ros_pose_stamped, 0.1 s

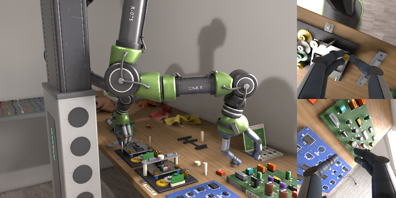R 329 -364 948, 35 -20 -91, 76 -51 41, 37, tips 0 -28 145, 12 27 146, -12 26 146. L 154 197 845, 2 -9 -100, -26 96 -10, 8, tips 0 14 145, 12 -12 146, -12 -10 147. Base. Camera -331 -967 1330, 46 86 -22, 88 -47 -2
right_pose: {position: {x: 0.3286, y: -0.3636, z: 0.9484}, orientation: {x: 0.861, y: 0.464, z: 0.110, w: 0.178}}
right_gripper: {position: 0.0370}
right_thumb: {thumb_x: 0.0000, thumb_y: -0.0275, thumb_z: 0.1453}
right_index: {index_x: 0.0115, index_y: 0.0268, index_z: 0.1464}
right_middle: {middle_x: -0.0115, middle_y: 0.0263, middle_z: 0.1464}
left_pose: {position: {x: 0.1539, y: 0.1968, z: 0.8445}, orientation: {x: -0.130, y: 0.990, z: -0.048, w: 0.003}}
left_gripper: {position: 0.0080}
left_thumb: {thumb_x: 0.0000, thumb_y: 0.0142, thumb_z: 0.1445}
left_index: {index_x: 0.0115, index_y: -0.0118, index_z: 0.1458}
left_middle: {middle_x: -0.0115, middle_y: -0.0100, middle_z: 0.1465}
base: {forward: 0.0000, left: 0.0000, turn_left: 0.000}

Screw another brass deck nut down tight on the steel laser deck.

right_pose: {position: {x: 0.3286, y: -0.3637, z: 0.9483}, orientation: {x: 0.861, y: 0.464, z: 0.110, w: 0.178}}
right_gripper: {position: 0.0368}
right_thumb: {thumb_x: 0.0000, thumb_y: -0.0276, thumb_z: 0.1451}
right_index: {index_x: 0.0115, index_y: 0.0271, index_z: 0.1466}
right_middle: {middle_x: -0.0115, middle_y: 0.0269, middle_z: 0.1465}
left_pose: {position: {x: 0.1550, y: 0.1961, z: 0.8454}, orientation: {x: -0.051, y: 0.998, z: -0.048, w: 0.002}}
left_gripper: {position: 0.0000}
left_thumb: {thumb_x: 0.0000, thumb_y: 0.0028, thumb_z: 0.1399}
left_index: {index_x: 0.0115, index_y: -0.0036, index_z: 0.1427}
left_middle: {middle_x: -0.0115, middle_y: -0.0003, middle_z: 0.1427}
